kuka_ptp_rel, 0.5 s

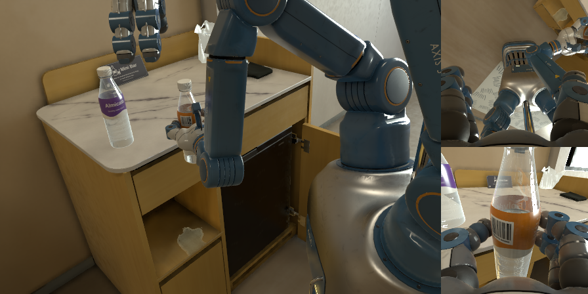R joints -31 53 -13 124 -89 99 -101, 451 -229 868, 35 -94 0, -94 -35 0, 50, tips 0 -36 115, 15 36 117, -15 36 117. L joints -50 23 -26 63 -9 102 113, 445 56 1149, 0 0 -100, -1 -100 0, 115, tips 0 72 116, 15 -71 117, -15 -71 117. Torso joints 18. Camera 331 531 1247, 6 -86 -51, -100 -3 -8

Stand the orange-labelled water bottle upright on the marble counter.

R: PTP_REL {A1 3.76, A2 -13.25, A3 -4.97, A4 4.94, A5 -19.69, A6 -6.31, A7 -7.60}
R: GRIP(34.5)
